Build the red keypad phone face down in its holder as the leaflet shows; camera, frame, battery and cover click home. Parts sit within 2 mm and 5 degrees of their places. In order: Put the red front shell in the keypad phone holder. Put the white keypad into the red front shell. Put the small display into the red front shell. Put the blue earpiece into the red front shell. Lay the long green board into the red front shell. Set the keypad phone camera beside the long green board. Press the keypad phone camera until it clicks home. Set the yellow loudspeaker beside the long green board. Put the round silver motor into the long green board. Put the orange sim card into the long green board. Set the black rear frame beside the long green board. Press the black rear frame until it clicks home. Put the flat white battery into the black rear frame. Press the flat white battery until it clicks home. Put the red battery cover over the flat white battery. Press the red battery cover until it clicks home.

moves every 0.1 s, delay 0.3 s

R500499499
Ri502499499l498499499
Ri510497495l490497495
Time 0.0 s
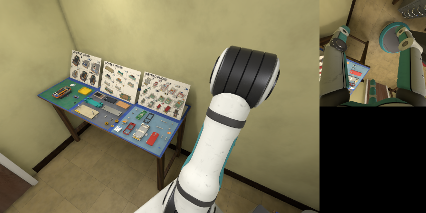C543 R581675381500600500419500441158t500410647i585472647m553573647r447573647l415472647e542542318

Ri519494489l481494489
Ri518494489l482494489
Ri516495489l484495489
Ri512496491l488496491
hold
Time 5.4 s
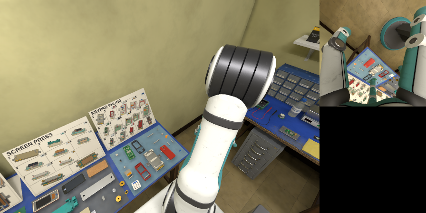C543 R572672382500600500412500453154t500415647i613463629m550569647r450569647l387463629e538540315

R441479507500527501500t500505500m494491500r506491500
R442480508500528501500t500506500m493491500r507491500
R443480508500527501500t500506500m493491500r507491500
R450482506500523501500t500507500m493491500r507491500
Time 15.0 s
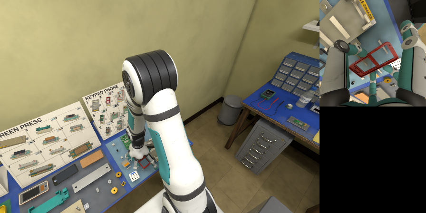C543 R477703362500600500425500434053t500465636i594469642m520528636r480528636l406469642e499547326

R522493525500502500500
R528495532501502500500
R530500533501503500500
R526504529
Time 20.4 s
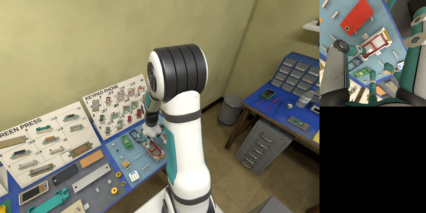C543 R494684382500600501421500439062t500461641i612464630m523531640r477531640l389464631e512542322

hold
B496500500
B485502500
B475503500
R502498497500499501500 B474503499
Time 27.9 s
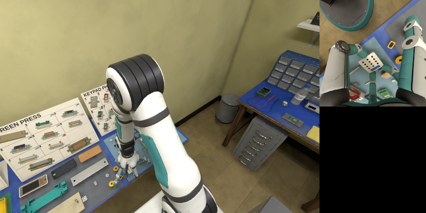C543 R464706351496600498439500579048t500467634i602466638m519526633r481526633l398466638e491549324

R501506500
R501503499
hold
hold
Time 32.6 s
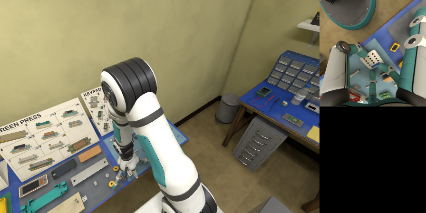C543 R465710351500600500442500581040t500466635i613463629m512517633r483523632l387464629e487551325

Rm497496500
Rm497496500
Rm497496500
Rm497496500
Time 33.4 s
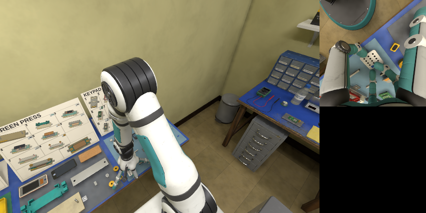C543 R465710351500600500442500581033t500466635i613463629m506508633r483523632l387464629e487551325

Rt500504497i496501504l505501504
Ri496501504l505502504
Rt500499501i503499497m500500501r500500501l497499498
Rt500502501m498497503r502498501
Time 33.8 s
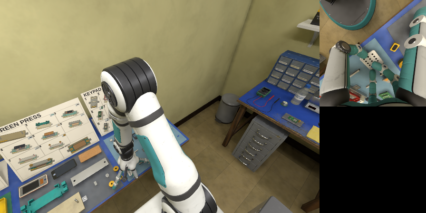C543 R465710351500600500442500581027t500469633i612464630m503505632r483523632l388464630e487551325

Rr502497501l496499497
Rr503496500
Rr503496500
Rt500502500m500500501r503496500
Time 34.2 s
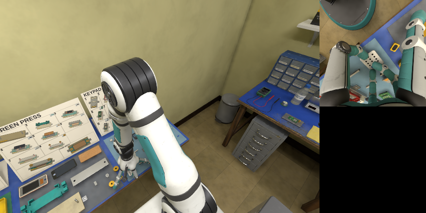C543 R465710351500600500442500581025t500470632i609464632m503505633r484522632l388464630e487551325

Rt500506500r503496500
Rt500506500r503496500
Rt500506500r503496500
Rt500505500r503496500
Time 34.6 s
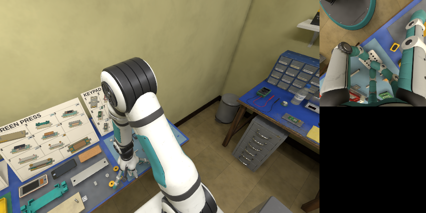C543 R465710351500600500442500581017t500473632i609464632m501502634r488517633l387464629e487551325

Rt500505500r503496500
Rt500505500r503495499
Rt500505500r503495499
Rt500505500r504495499
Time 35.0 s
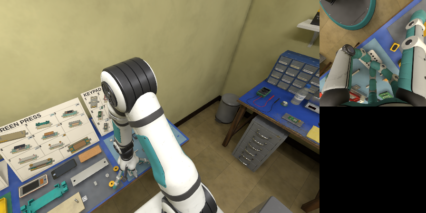C543 R465710351500600500442500581009t500480632i609464632m501501634r491513633l387464629e487551325

Rt500505500r504495499
Rt500505500r504494500
R501499500t500506500r505494501
R502497499t500506499
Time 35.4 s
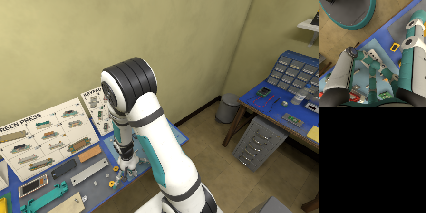C543 R465710351500600500442500581002t500486633i609464632m502500634r493509634l387464629e487551325

R502494499t500507499m499502500r503495500
R501491499t500503497i503499497m497499498r503495496l501500501
R501489500t500503496i501500499m497498497r505494495l503501503
R501490500t500503496i499500500r505494495l504501504
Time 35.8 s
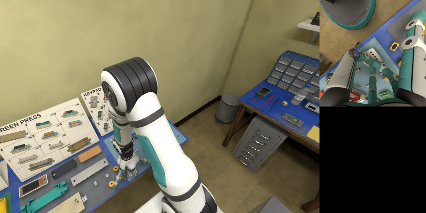C543 R465709351500600500442500581000t500490635i609464632m505502636r494507637l387464629e488551325

R501491500i499500501m498498498l504501504
R501491500
R501493500i501500499r504496496l502501502
R501496500t500503497m498498498l501500501
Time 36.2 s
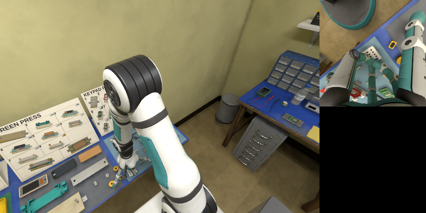C543 R465705351500600500442500581000t500491634i607465634m504502635r493505637l389464631e490548322

hold
Ri498501502m499498498
Ri497501502r504497496
R502496499t500500499m501501499r501499497
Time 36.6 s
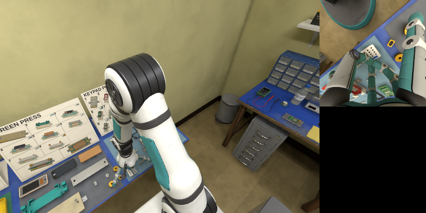C543 R465703351500600500442500581000t500491633i606465635m505502635r493504637l393465635e492547320

R502491499t500489502i502499498m508511502r494509500l497499498
R502488500t500478503i508497493m516522503r486519501l496499496
R501489500t500477503i509497493m516523502r486522501
Rt500483502m511517501r489518501l496499497
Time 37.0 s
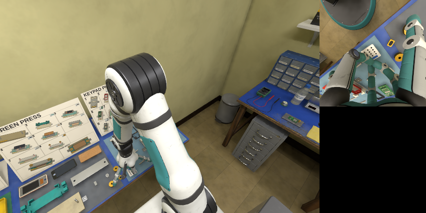C543 R465702350500600500442500581001t500490633i604466637m506503635r492504636l393465635e492546320

R501500500m505509500r495510500l497499498
R501503500t500497500l496499497
R501503500m500502500r500502500l497499497
Rl497499497
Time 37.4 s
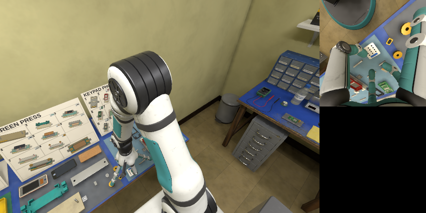C543 R465699351500600500442500581052t500465637i612463630m522526637r479526637l391465633e494544317

hold
Rm499500500r501500500
R501500500t500501500
hold
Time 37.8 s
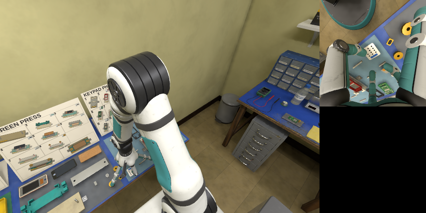C543 R465700351500600500442500581056t500464636i613463629m522529637r478529637l388464630e494545318

hold
hold
R503510497
R505520495500501500500
R504522497
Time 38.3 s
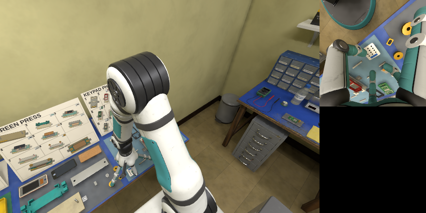C543 R465700351500600500442500581055t500465636i613463629m521529637r479529637l387463629e493545318

R502517499
R501512500
R501507500
R501503500
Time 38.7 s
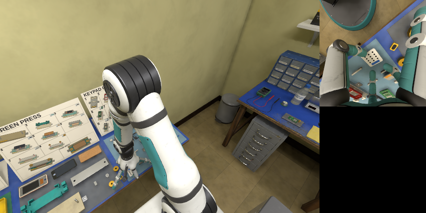C543 R466708349501600500442501582055t500465636i613463629m521529637r479529637l387463629e490549323

R501501499
hold
R502500500
hold
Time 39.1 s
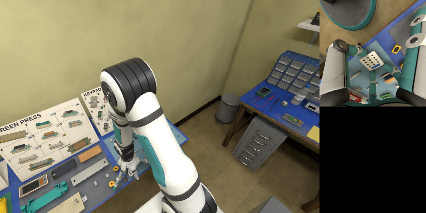C543 R465711350500600500442500582055t500465636i613463629m521529637r479529637l387463629e487552325

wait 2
Rt500503497m498497496r502497496
Rt500504496m497496496r503496496
Rr503496497
Rt500501500m497496499r503496499
Rt500498503m499500500r501500500
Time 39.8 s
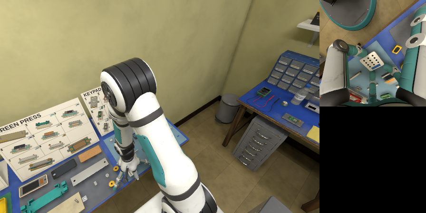C543 R466711350500600500442500582051t500467635i613463629m520527635r480527635l387463629e487552326

Rt500500503i497501503l504501504
R501498499t500501501i495502504m499498499r501498499l506502505
R501496499t500504496i495502504m498497498
R501493500i496501503l504501503
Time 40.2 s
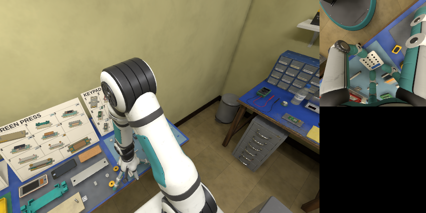C543 R466711350500600500442500582047t500466635i613463629m518525633r482525633l387463629e487552326

R501489500i494502504r501498499l505502504
R501487500
R502488500t500502499i496501503
R501489500l502501501
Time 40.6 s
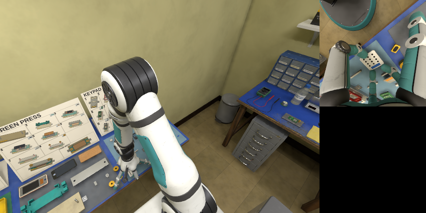C543 R466709349500600500442500582045t500468633i607465634m517524633r482524633l394465635e488551325

R501490500
R501492500
hold
hold
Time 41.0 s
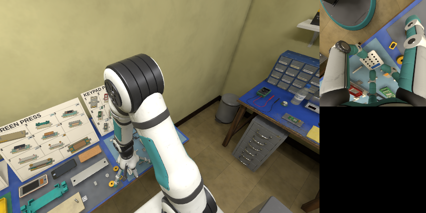C543 R466704350500600500442500582045t500468633i602466637m517524632r482524633l398467638e491548321

hold
R506492506
R513485515
R526484530499499499500
R536488544499498498500
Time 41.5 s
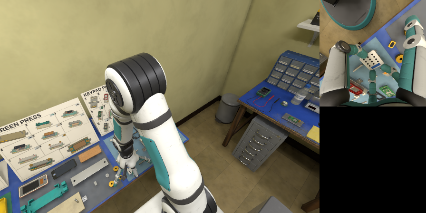C543 R466703350500600500442500582045t500468633i602467638m517524632r482524633l398467638e492546320

R541495553499498498500
R543501553499498498500
R538507546500498498500m500498499r502498498
R530511537500499498500
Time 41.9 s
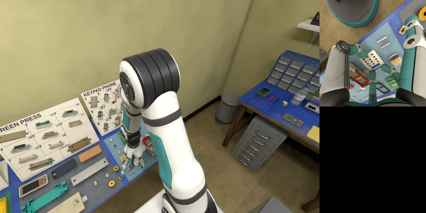C543 R475697362501600499441502581045t500468633i602466638m517524632r482524633l398467638e500545322

R519513523500499498500
R511512512
R504509504
R501506501
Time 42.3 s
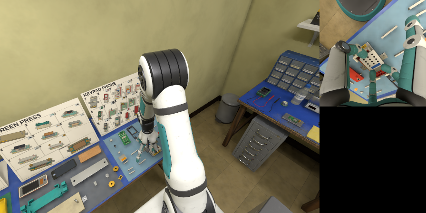C543 R491700381503600497439504579045t500468633i602466638m517524632r483524632l398467638e506550334

R500503499
R501501499
hold
Rt500502499r500498499
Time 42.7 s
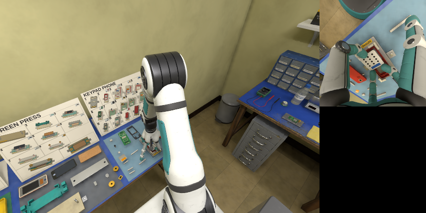C543 R494704385504600497439505579045t500467633i602466638m517523632r483524632l398467638e506553338

hold
hold
hold
hold
hold
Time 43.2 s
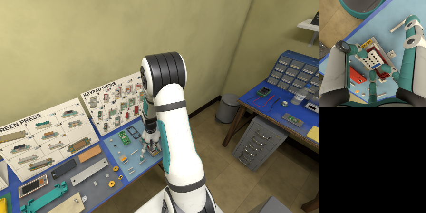C543 R494705385504600497439505579045t500467634i602466638m517523632r483524632l398467638e506553338

R500502501499500500500
R500505502497500499500
R500506502
R500504501
R501502499
R501501499
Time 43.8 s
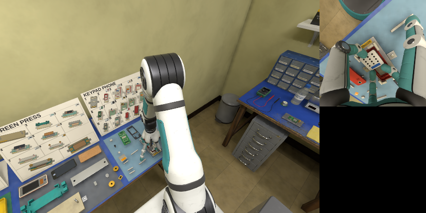C543 R493706385505600495439507579045t500467634i602466638m517523632r483524632l398467638e506555340

R501501499
R501501500
hold
hold
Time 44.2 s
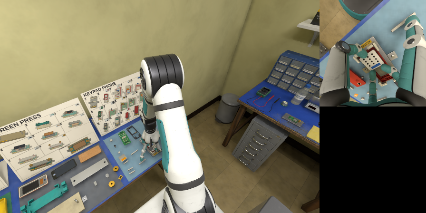C543 R493707385505600495439507579045t500467634i602466638m517523632r483524632l398467638e505556341

hold
Rt500501500r500499500
R500498499t500501500m500499500r500499500
R500497499t500499501m500501500r500501500
R501496499m501501500r499501500
R501495499t500499501m501502500r499502500
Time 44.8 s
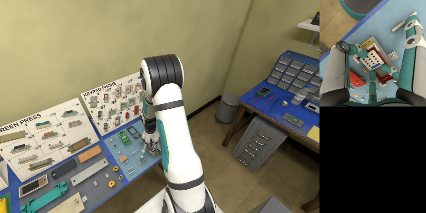C543 R494708385505600495439507579045t500467634i602466638m517523632r483523632l398467638e505556342

R501494499t500497504i503499498m503504504r497504504l497499498
R501493499t500498502i507498495m503504504r497504504l493498495
R501490500i508498494l492497494
R500487500i507498494l493497494
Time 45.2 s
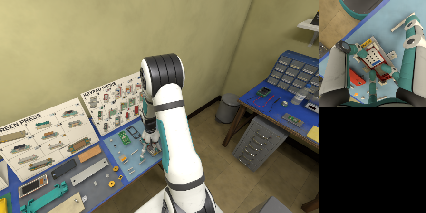C543 R494706385505600495439507579047t500466635i602466638m518524632r482524632l398467638e505555341

R500485499l495498496
R501488499m500501501l497499497
R501492500
R501496500i501500499
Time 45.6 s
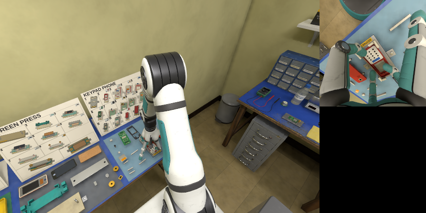C543 R493702385505600495439507579054t500465637i610464632m520528636r480528636l391465632e506553338

Rl496499496
Rl496499496
hold
R499499499l496499496
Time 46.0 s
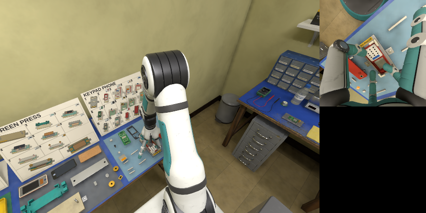C543 R494699385505600495439507579055t500464637i612464630m521529637r479528636l391465633e507551336

R490500496499500499500l496499496
R477500493498500498500
R459501488495499497500
R445502483493498495500
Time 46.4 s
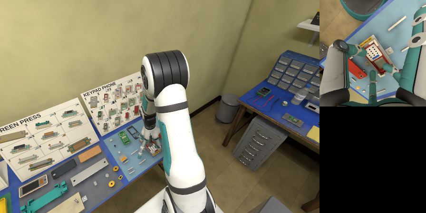C543 R493699385506600495439508579055t500464637i612464629m521529637r479528636l390465632e507551336

R437502481493497495500
R437502480493497495500
R444502482494498496500
R454502486494499497500
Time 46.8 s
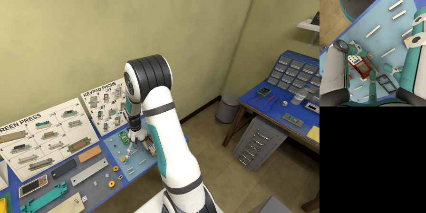C543 R473700380512598487438518577055t500464637i612464629m521529637r479528636l390465632e497554336

R469501490496499498500
R483500494498499499500
R494501497
R500504498
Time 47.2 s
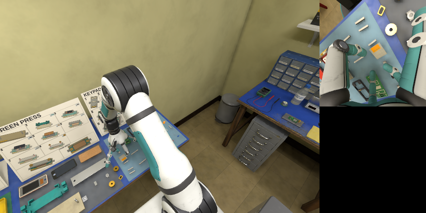C543 R451701373519596479438528573055t500464637i612464629m521529637r479528636l390465632e482562335

hold
R502501500
R502500500
hold
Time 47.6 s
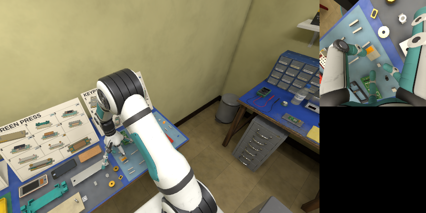C543 R448702371520596478437529572055t500464637i612464629m521529637r479528636l390465632e479564335

hold
R504508498
R506516496500500501500
R506519495
R505516495
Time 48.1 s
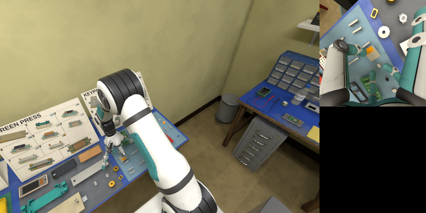C543 R448702371520596478437529572055t500464637i612464629m521529637r479528636l390465632e479564336

R504511497
R503507498
R503505498r500501501
R503505498499501500500
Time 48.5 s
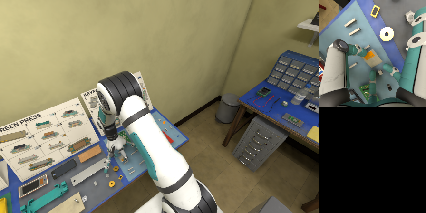C543 R450710369519596478437529572055t500464637i612464629m521529637r479528636l390465632e477567338

Rm501502502
Rr499503503
Rm501504503
hold
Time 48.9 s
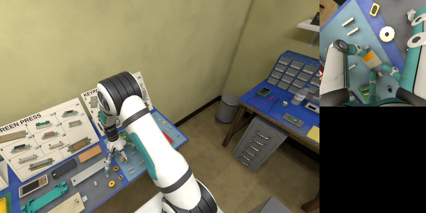C543 R449711370518596479437527573053t500464637i612464629m520527635r480527635l390465632e477568338

Rm501505503r499504504
hold
Rt500502498m499501499r501501499l497499497
R504505496t500506496m497498498r503497498
R505505496t500506496m497497497
Rt500504498m497497499r503497499
R504502497t500500501m499500500r500499500
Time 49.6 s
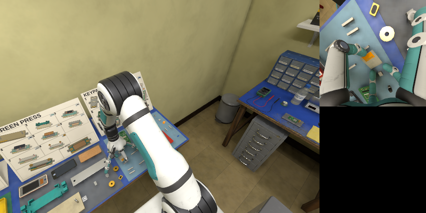C543 R449711370517596479437527573052t500465636i612464629m521527635r480527635l390465632e477567338

R503500497i498501502m498498499r501498499l499499499
R503497498i496501504l501500501
R502492499t500502499i495501504l502500502
R502487500t500502498i494502505
